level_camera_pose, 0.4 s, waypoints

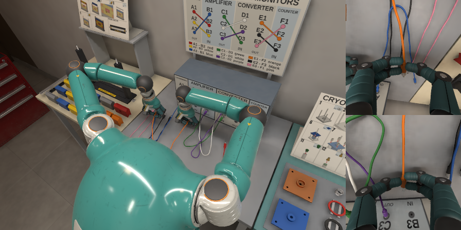R -3 831 689, 4 99 12, -84 -3 54, 4, tips 0 -11 129, 12 9 130, -12 10 130. L -166 786 718, 3 99 11, -94 -1 34, 4, tips 0 12 129, 12 -8 130, -12 -10 130. Base. Camera 868, -7 74 67, 100 10 0
R499708422504599512416497554004t500500500i500500500m500500500 L458696430503599511406499534004t500500500i500500500m500500500 B500500500

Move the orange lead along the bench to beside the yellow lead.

R500677422504599512416497554000t500512492i500490495m500489494 L459694429503599511406499534000t500487491i500510494m500511493
